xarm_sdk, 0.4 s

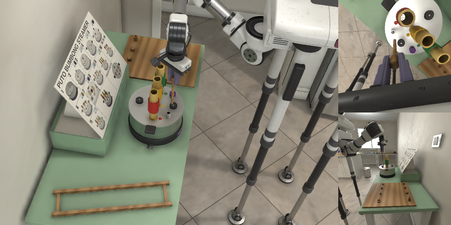R 537 220 333, -1 -1 -100, 83 -56 0, 16. Base. Camera 437 1314 1481, 6 -63 -77, -99 -16 5
arm.set_servo_cartesian([537.0, 219.5, 332.5, 179.9, 0.7, 55.8])
arm.set_gripper_position(126)
base.move(0.0, 0.0, 0.0)

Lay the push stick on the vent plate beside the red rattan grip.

arm.set_servo_cartesian([535.1, 235.6, 321.7, 180.0, 0.2, 55.8])
arm.set_gripper_position(0)
base.move(0.0, 0.2, 0.0)
